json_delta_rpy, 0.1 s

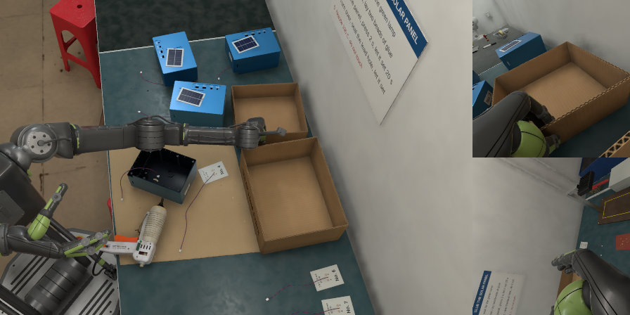R 367 118 1296, 19 98 10, 90 -13 -41, 96, tips 15 -12 123, 21 106 124, 4 106 125, -13 107 122, -28 104 102. L 433 762 768, 22 18 -96, 56 -83 -2, 0, tips 15 -40 123, 21 -53 125, 3 -53 124, -12 -51 122, -27 -52 109. Camera 756 -16 2083, -24 44 -87, 84 54 4

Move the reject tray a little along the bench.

{}
